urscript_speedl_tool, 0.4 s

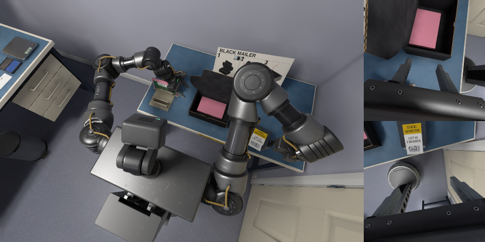R 386 717 116, 0 100 0, 92 0 -39, 110. L 0 878 511, 55 82 -15, -37 8 -93, 55. Base. Camera 1023, -2 94 35, 100 2 0

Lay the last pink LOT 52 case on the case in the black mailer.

speedl(in_tool([0.000, 0.000, 0.000, 0.00, 0.00, 0.00]), a=5) # right
rq_move(0) # right
speedl(in_tool([-0.156, -0.030, -0.149, -0.12, 0.00, -0.07]), a=5) # left
rq_move(134) # left
set_base([0.000, 0.000, 0.000])
